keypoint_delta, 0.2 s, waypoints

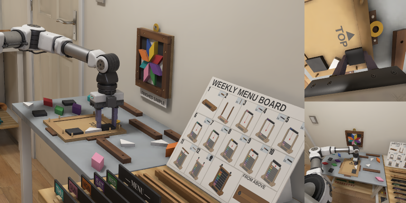R -140 574 1712, 0 100 1, 87 0 50, 48. Base. Camera 598, 1 27 96, 100 -4 0

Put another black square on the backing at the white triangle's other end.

R499501502506500503494500496 B500500500
